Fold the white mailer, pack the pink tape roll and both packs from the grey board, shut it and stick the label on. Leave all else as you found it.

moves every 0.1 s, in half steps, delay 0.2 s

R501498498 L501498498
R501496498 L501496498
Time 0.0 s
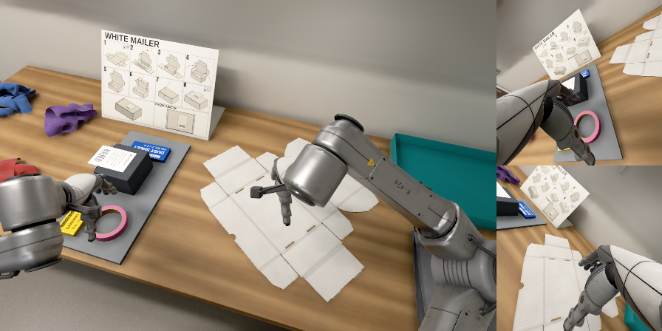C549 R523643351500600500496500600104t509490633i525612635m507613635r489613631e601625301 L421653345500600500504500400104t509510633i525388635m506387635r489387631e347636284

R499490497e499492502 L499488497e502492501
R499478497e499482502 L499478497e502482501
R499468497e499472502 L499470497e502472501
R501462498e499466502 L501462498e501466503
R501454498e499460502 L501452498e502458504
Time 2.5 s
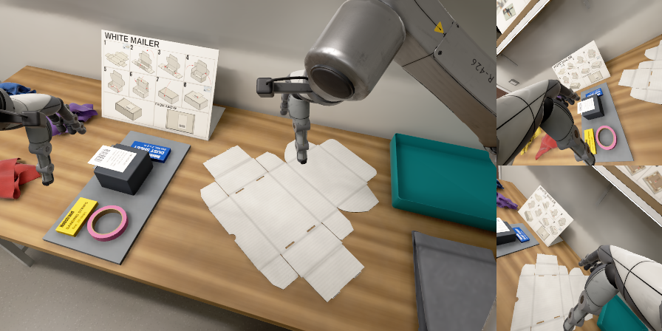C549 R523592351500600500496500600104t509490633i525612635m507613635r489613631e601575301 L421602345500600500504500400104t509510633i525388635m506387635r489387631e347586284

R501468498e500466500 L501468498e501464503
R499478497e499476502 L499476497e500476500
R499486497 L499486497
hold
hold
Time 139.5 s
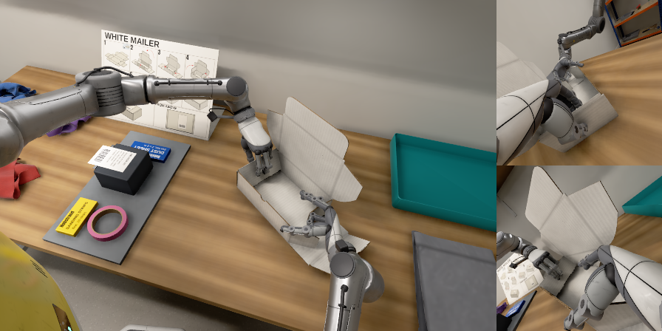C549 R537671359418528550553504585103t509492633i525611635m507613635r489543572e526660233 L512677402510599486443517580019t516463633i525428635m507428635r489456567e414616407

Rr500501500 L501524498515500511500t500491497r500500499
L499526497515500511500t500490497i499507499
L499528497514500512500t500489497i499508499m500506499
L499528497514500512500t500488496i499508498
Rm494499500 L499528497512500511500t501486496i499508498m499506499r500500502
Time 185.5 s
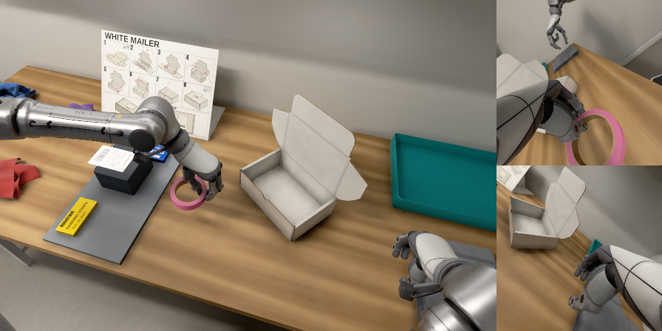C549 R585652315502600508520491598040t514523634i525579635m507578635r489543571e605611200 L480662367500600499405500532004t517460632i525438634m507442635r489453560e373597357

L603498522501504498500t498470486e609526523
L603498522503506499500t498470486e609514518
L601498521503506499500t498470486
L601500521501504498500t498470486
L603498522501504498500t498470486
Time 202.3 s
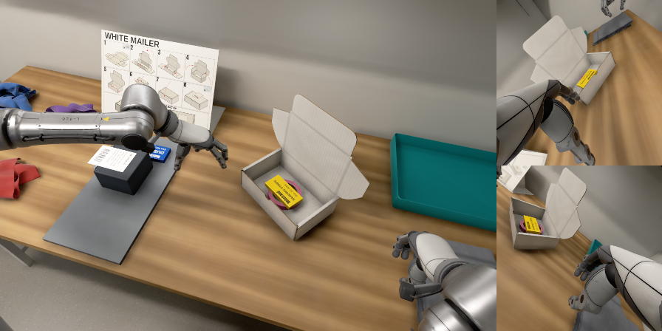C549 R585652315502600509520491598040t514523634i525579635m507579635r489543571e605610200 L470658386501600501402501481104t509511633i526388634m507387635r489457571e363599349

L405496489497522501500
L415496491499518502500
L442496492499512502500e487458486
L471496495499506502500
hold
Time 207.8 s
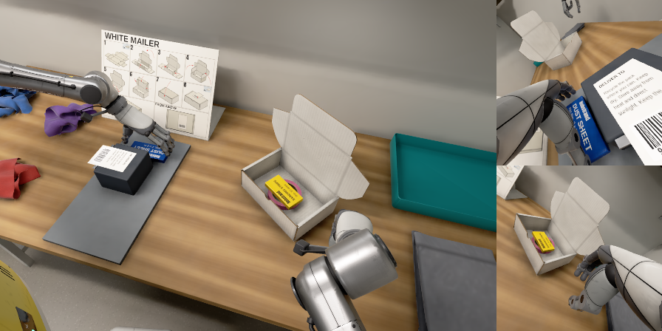C549 R553652326504600508539491592040t514523634i525579635m507579635r489543571e550610210 L423680422500600500403500524104t507525626i525370623m506370624r489369620e327593397

hold
L499498497
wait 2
L499506497
L498516499
L500520500
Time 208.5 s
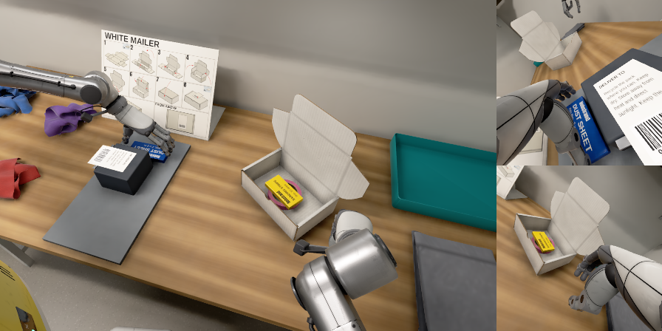C549 R553652327504600508539491592040t514523634i525579635m507579635r489543571e550610210 L423680422500600500403500524104t507525626i525370623m506370624r489369620e327593397

L500518500501498498500
L498510499
hold
L500498496
Lt500501499i500503501m500502501r500502502
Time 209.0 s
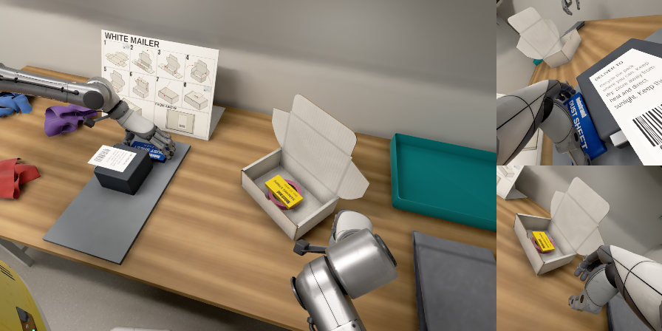C549 R553652327503600508539491592040t514523634i525579635m507579635r489543571e550610210 L423685422501600500403501523104t507525626i525370623m506370624r489369620e328596397

L501498498t501497500i500506504m500505504r500506504
Lt501493502i500509506m500508506r500509506
Lt501491504i500510507m500510507r500510507
Lt500496502i500502502m500505503r500505503
Lt500494502i500503501m500501500r500502500
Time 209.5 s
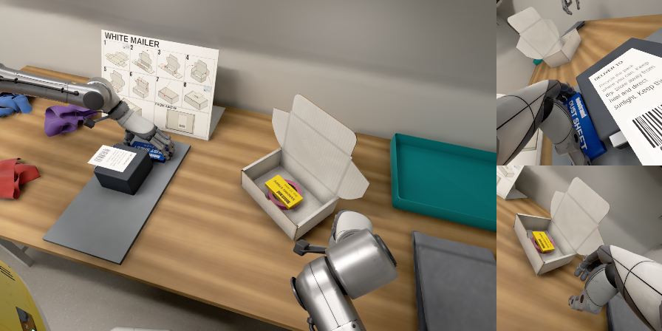C549 R553652326504600508539491592040t514523634i525579635m507579635r489543571e550610210 L423685422501600500403501523104t507522627i525375627m506375628r489375624e328596397

Lt500478505i499511502m500504499r500504501
Lt500463506i499520505m500510501
L499494497t500459506i499522506m500512502r500506502
L499476497t500459505i499523506m500513502r500507502
L499454497t500460504m500513502
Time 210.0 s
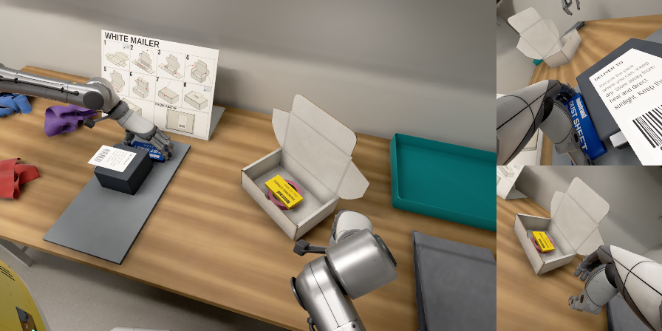C549 R553652326504600508539491592040t514523634i525579635m507579635r489543571e550610210 L423685422501600500403501523104t508518628i525378629m506378629r489378626e328596397

L498436499t500460505r500506502
L499428497t500460505
L499426497t499460505
L499432497t499460504
L501454498t499460504
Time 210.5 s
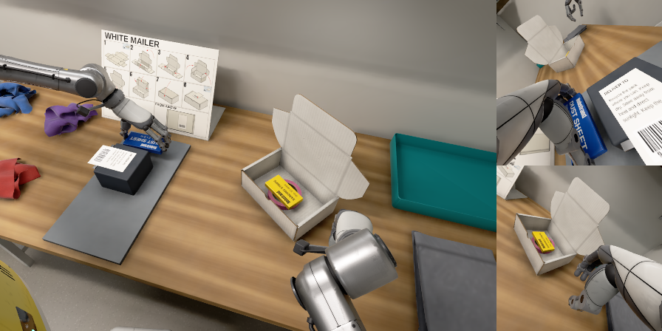C549 R553652327504600508539491592040t514523634i525579635m507579635r489543571e550610210 L423672422501600500403501523104t508517629i525379629m507379630r489379626e326587397

L501476498t499460504
Lt499461504m500513502
L498496499t499461504i499523506
Lt499461504e505496503
Lt499462503m500514502
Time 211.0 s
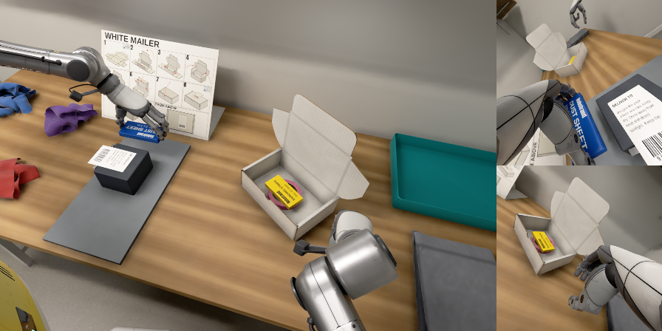C549 R553652326503600508539491592040t514523634i525579635m507579635r489543571e550610210 L424662422501600500403501523104t508516629i525379629m507378630r489378626e325580396

Lt499462503
L507496495499502502500t499462503r500507502
L542498483500508500500t498463503i499525506
L580498469500514500500t498463503
L598498461500518500500t498463503m499515503
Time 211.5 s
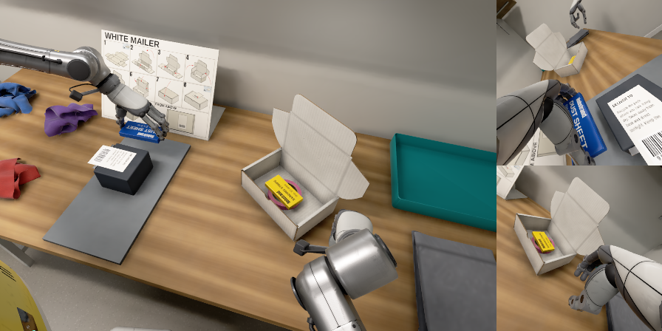C549 R553652326504600508539491592040t514523634i525579635m507579635r489543571e550611210 L424662422500600500403500524104t508515630i525378629m507378629r489377626e326580397

L601496461500518500500t498463503
L599496460501518498500t498463503
L597496459501518498500t498463503
L597496459501518498500t498463503
L598496461501516498500t498463503
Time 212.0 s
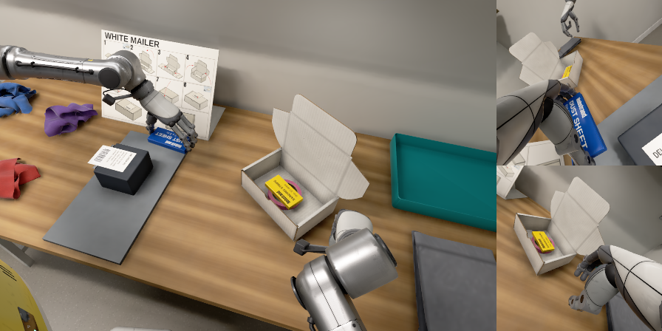C549 R553653327504600508539491592040t514523634i525579635m507579635r489543571e550611210 L449662413500600499408500539104t508515630i526378629m507378630r489377626e343598405

L598498461501516498500t498464503
L598498461501518498500t498464503
L598496461501518498500t498464503e608520504
L598496461501518498500t498464503
L598496461501518498500t497464503i498525506
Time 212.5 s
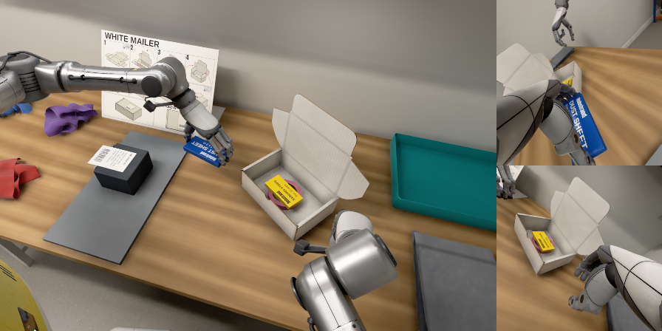C549 R553653326504600508539491592040t514523634i525579635m507579635r489543571e550611210 L476662403500600499416500554104t508515630i526378629m507378630r489377626e370609409

L596498460500518500500t497464503
L598496461501518498500t497464503
L598496461501516498500t497464503
L595498462501516498500t497464503m500516503
L592500463501516498500t497464503
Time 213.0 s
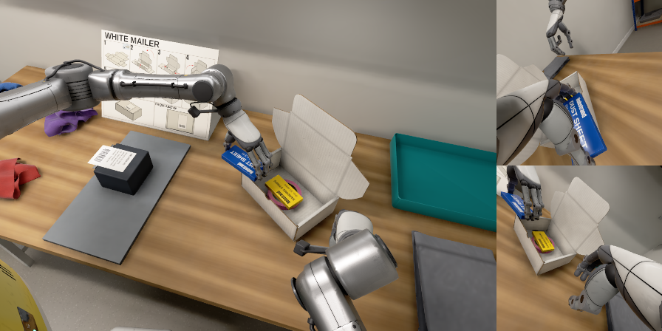C549 R553653326504600508539491592040t514523634i525579635m507579635r489543571e550610210 L504662393500600499426500568104t508515630i525378629m506378630r489377626e401612406

L583510467501516498500t497465503
L566528473501512498500t497465503i499526506r501508502
L539550483501508498500t497465503
L518562492t496465503
L504562498t496465503r500507502
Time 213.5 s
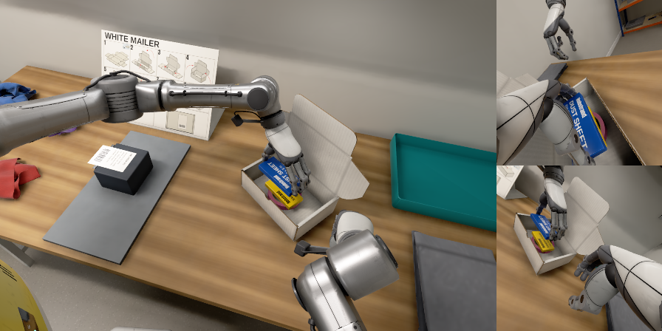C549 R553653326503600508539491592040t514523634i525579635m507579635r489543571e550610210 L528666383499600499437500578104t508515630i525378629m507378630r489378626e429612395

L497550501t497474503i499519505m500512502r500505502
L496528502t499491502i500506502m500504501r500502501
Lt500501500i500499500m500499500r500500499
L496504500501500498500r500500499
Lt500499500i500500499m500500499r500500499e504496500
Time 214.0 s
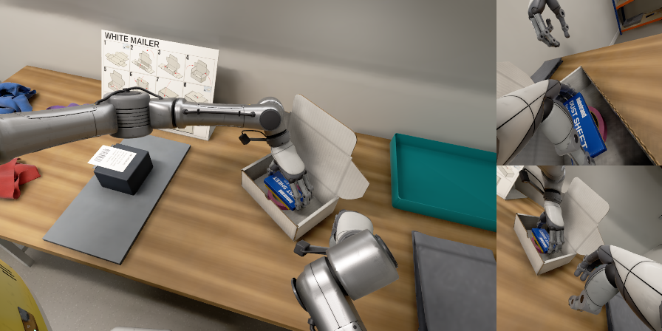C549 R553652326503600508539491592040t514523634i525579635m507579635r489543571e550610210 L531679382500600499439500579104t508516630i526377628m507377630r490377626e433618389

Lt500498500i500500499m500499499r500499500
Lt500500499i500498498m500497497r500497498
Lt499507497i499494495m500494494r500495496
Lt499509497i499493494r500494495
Li499496497m499498499r499497498
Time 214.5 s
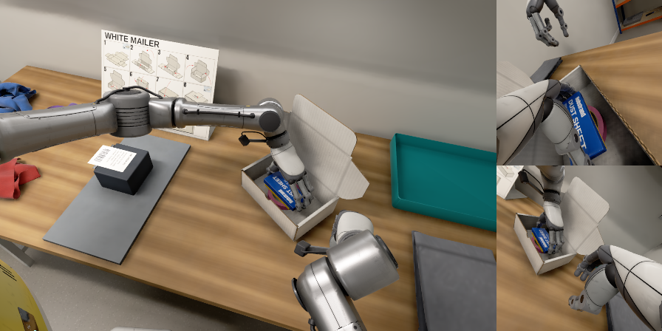C549 R553653326503600508539491592040t514523634i525579635m507579635r489543571e550610210 L531680382500600500439500579104t508520628i526374626m507374628r489374624e433617390

Lt500502499i500499500
Li500502502
Li500503502
hold
Li500501501
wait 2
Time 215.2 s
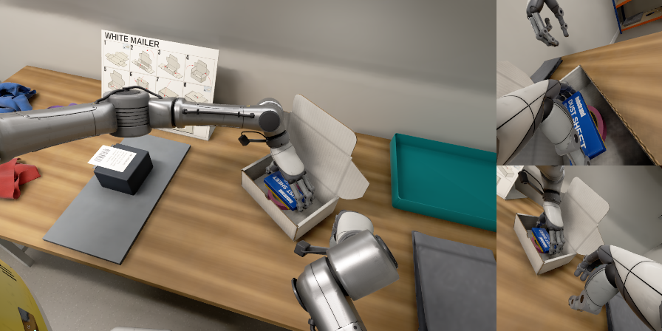C549 R553653326503600508539491592040t514523634i525579635m507579635r489543571e550610210 L531680382500600500439500579104t507526626i525371624m506370625r488370620e433617390

L496498500
L493498501
hold
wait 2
L497456501
L494416503497496501500t500498501i500502502m500503502r500502501
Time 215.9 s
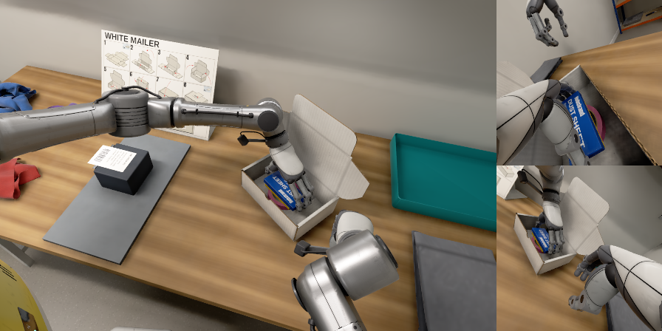C549 R553653326503600508539491592040t514523634i525579635m507579635r489543571e550610210 L531680383500600500439500579104t507526626i525371624m506370625r488370620e432617390

L485416510493490501500t501494502i500506504m500506504r500505504
L477438517488484500500t501491504i500509506m500509506r500509506
L469460526484478500500t501489505i500510507m500510507r500510507
L463474532479472500500t501491504i500510506m500511506r500511507
L460482535477470501500t501496502i500506503m500506503r500505503
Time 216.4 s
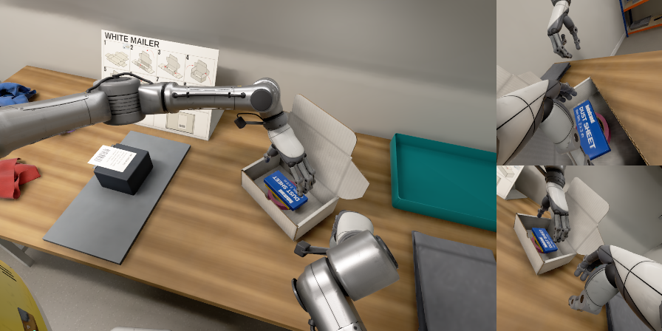C549 R553652326503600508539491592040t514523634i525579635m507579635r489543571e550610210 L529664384500600495433504574104t508520628i525376628m506376629r489375624e427612396

L460484535477470501500i500505502m500504502r500505502e449506521
L461484533477470501500
L462482531478472502500t500499501r500502501
L459484532478470502500t500498500m500501500
L459484532478470499500t500487502i500506502m500504500
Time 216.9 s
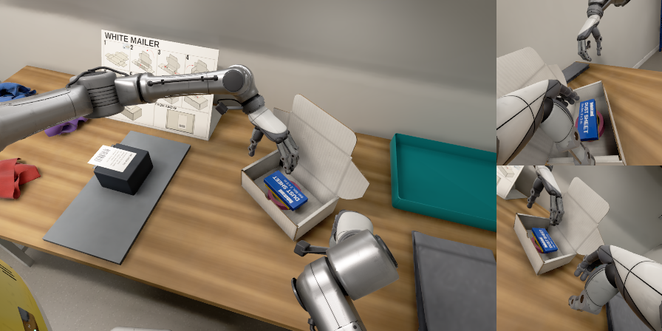C549 R553653326503600508539491592040t514523634i525579635m507579635r489543571e550610210 L519658393504597476415516551104t508513632i525387634m506387635r489386631e411614403

L459484532478470499500t500497501i500499500m500501500
L462484531478470502500t500492502i500504501m500502500
L462484531478470502500t499505499i500498499m500498500
L460484530479472500500
L461484528479474500500t499506499
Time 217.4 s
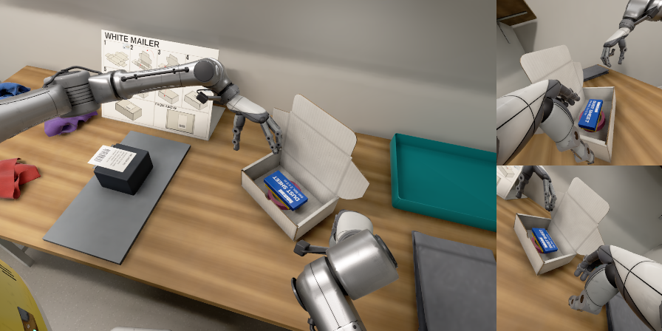C549 R553652326503600508539491592040t514523634i525579635m507579635r489543571e550610210 L509654401513590459405523521100t509506634i525389635m506389635r489387631e394617406

L467486525482476499500
L478492515488484500500e476496502
L488496505493492501500
L495496501
L498498499
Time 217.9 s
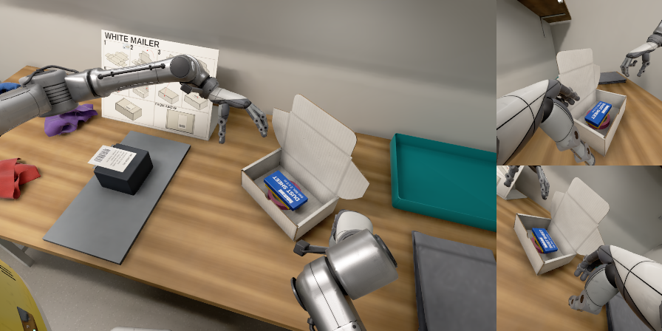C549 R553652326503600508539491592040t514523634i525579635m507579635r489543571e550610210 L501650408524582449403524494104t509511633i525388635m506388635r489387631e381617407

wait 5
L499498497
hold
L499498497
hold
hold
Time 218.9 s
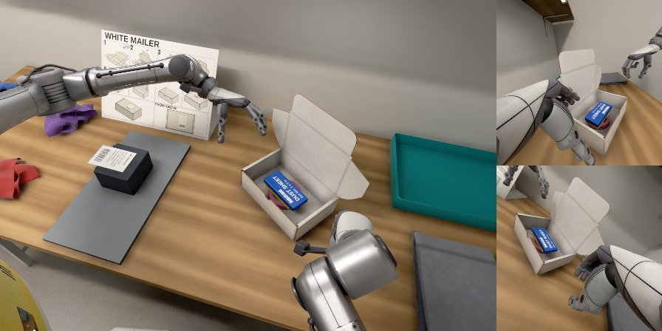C549 R553653326503600508539491592040t514523634i525579635m507579635r489543571e550610210 L500650408524582448403524493104t509510633i525388635m506388635r489387631e380617407

Lm500501500
Li498500500m499516499r500509501
Li495500500m499547484r499540495
Li493500500m500558459r500565467
Li494500500m501540453r501554446
Lm501516469r502524454
Lm501504489r501504477
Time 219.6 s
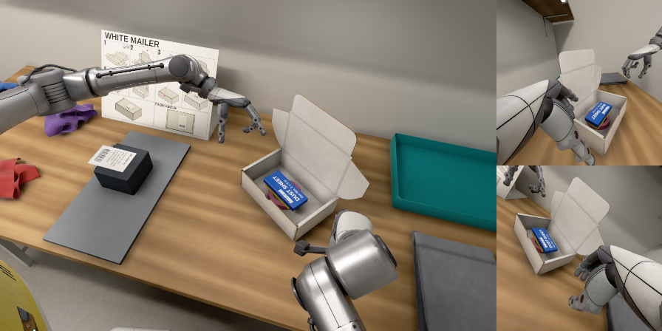C549 R553653326503600508539491592040t514523634i525579635m507579635r489543571e550610210 L500650408524582448403524493078t509510633i518387634m505445605r487446610e380617407

Lm501502493r500501493
Lr500500495
Rt500499500i500502501m500499500
Rt499492501i499510502m499491496
Rt497481502i496521502m498476478
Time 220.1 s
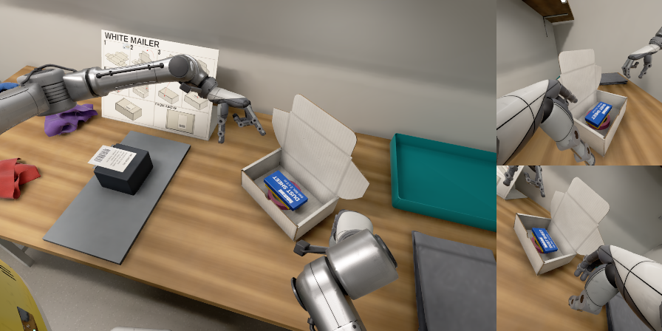C549 R553653326503600508539491592040t514523634i525579635m507578635r489543571e550610210 L500650408524582448403524493073t509510633i516389635m507453581r489457573e380617407

Rt496474500i493524500m499470456
Rt497476498i494521497m501481457
Ri495512497
Rm501500488
hold
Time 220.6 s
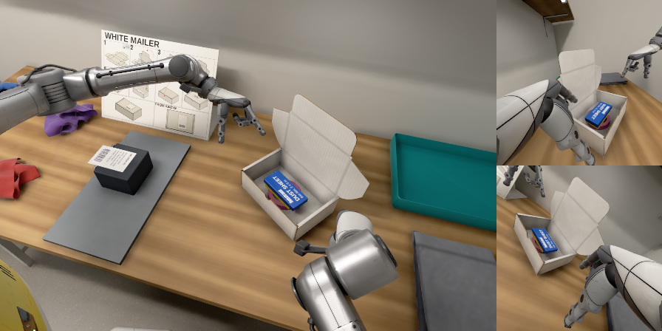C549 R553652326503600508539491592069t509493634i518609635m506546588r489543571e550610210 L500650408524582448403524493073t509510633i516389635m507453581r489457572e380617407

hold
R511488509508508509500t501505501i500496501 L502490513493490501500t501494501i500504501
R525478517516516521500t502509501i500493501 L505482528488482500500t502491501i500507501
R529474521518518524500t502511500i500491500 L506478533487478499500t502489500i500509500
R529476521519518523500t502510500i500495499 L505478531486478501500t502490500i500506499
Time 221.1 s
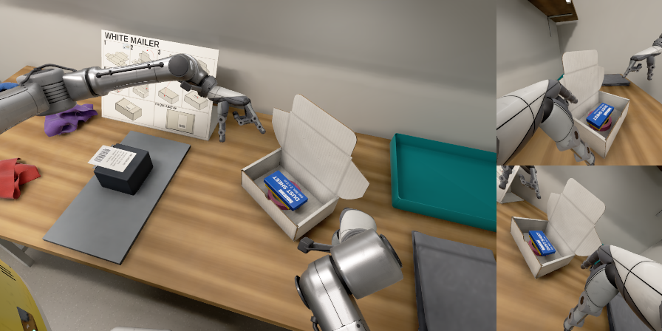C549 R554651328499599512543490590067t509493634i517607636m507547580r489543571e550611210 L501649410527580446404523487067t509506634i516393636m507453580r489457572e380616407

R529476521519518523500t502509500i500496498 L505478531486478501500t502490500i500504498
R529476521519518523500t502510500i500495499 L505478531484478500500t502490500i500505499
R529476521519518523500t502510500i500492500 L505478531484480500500t502490500i500507500
R530478520519518523500t502511500i500491500 L505480531487480499500t502490500i500509500
R528478520519518523500t502510500i500490500 L505480531487478499500t502490500i500510500
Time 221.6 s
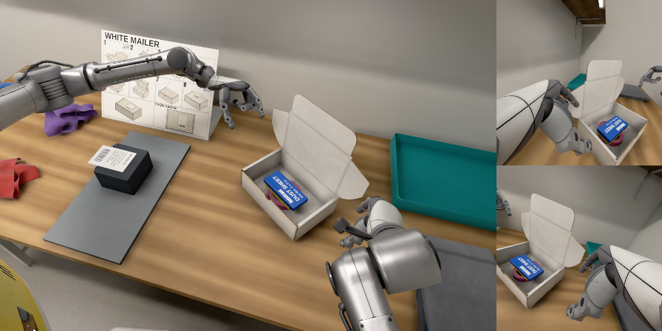C549 R562645335480593531560487579045t512510634i517595635m507547580r489543571e549613211 L503643419537572442408519465044t512490634i516405635m507453580r489457572e379615408

R528478520519520523500t502509500i500490500 L506480529486478501500t502491500i500511500
R528478520519520523500t501506500i500489500 L508480526486478501500t501493500i500511500
R527480522519518523500t500505499i501491499m500500499r500500499 L512484523486478501500t500495499i501509499m500500499r500500499e507488504
R523484525519518523500t499496500i499500500m500501500r499500500 L518488517487478499500t499505500i500501500m499500500e511490504
R521490528519520523500t499498500i499499500r500500501 L523492513487480499500t499503500i499501500
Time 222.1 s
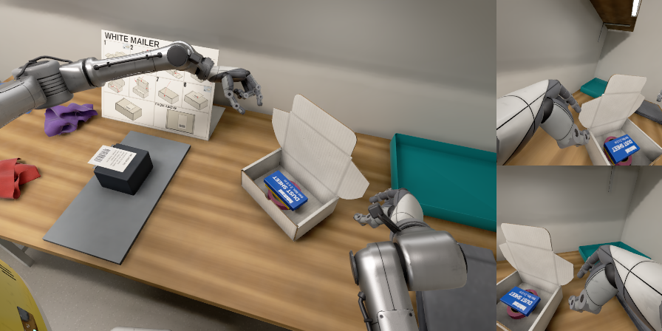C549 R570638342468580551575490565023t514524634i517579635m507547580r489543571e548618214 L506638428549564441417512445022t514476634i517422635m507453580r489457572e379612408

R519496531519520523500i499500500r500500501 L528496507486478501500i499499500
R514500536520518521500t501516497i502484496m500500498r500500498 L533500503486478501500t501484498i501515497m500500498r500500499
R511504534519518520500t500501500i500499500m500499500r500500499 L533500498487480499500t500499500i500501500m501500500r500500501
R509504528515516518500t500501500i500500501 L529500498488482500500t500499500i500500501r500500501
R505502519509510512500t499495502i499507502m500500501r500500501 L518498497491488500500t499505501i499493501
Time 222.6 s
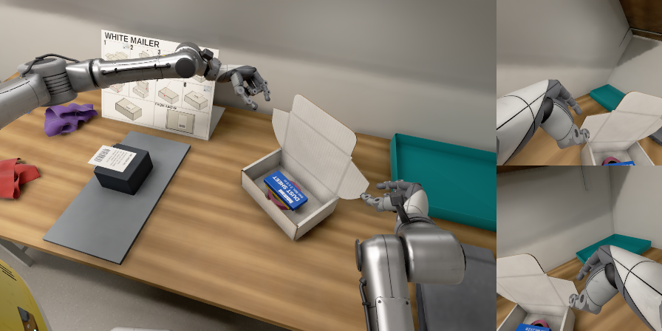C549 R575636352462561569587497550013t515530633i517569633m507547579r489544570e544628221 L515637431560556443430503429013t515471633i517430634m506453579r489457570e382611409

R501498510506506506500 L509500496497494498500
hold
R498498499 L498498499500498500500
hold
hold
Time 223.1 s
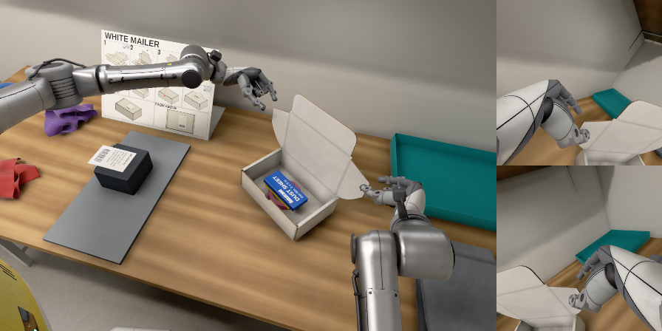C549 R577637356463553576590501544020t514525635i516576636m507547580r489543571e541634226 L519637431564553445435499424021t514476634i516423635m507453580r489457571e385613408

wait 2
L498498496
hold
R497498498
hold
R498498499
hold
R492506509 L509504489
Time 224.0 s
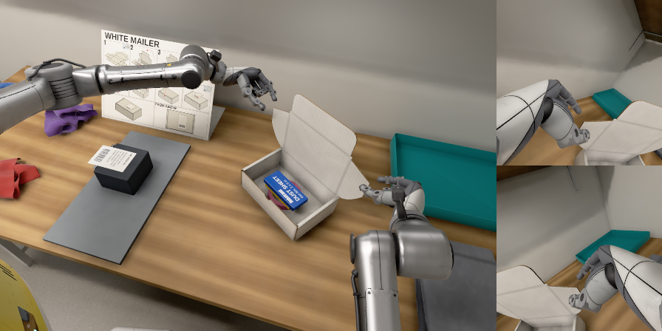C549 R576637356463553576590501544020t514525635i516576636m507547580r489543571e541634226 L518637431565553445436499423021t514476634i516423635m507453580r489457571e385613408

R483518530 L526518475
R478524538 L531526469
R482522531 L527522474
R487512518e493508521 L517512482
R493502505e499500511
